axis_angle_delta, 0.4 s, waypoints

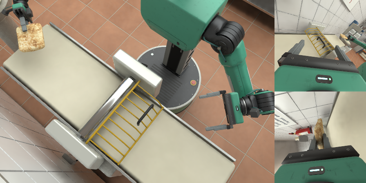R 556 -552 1027, 56 82 -9, -5 -7 -100, 20. L 403 354 1146, 70 -68 -22, -61 -73 32, 110. Camera 724 290 1968, -26 -22 -94, -62 78 -1

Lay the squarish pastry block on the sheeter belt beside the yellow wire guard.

right position: 1.5 9.5 3.4; rotation: -0.71 0.41 0.57 5.5; gripper: 1.8
left position: 0.0 0.0 0.0
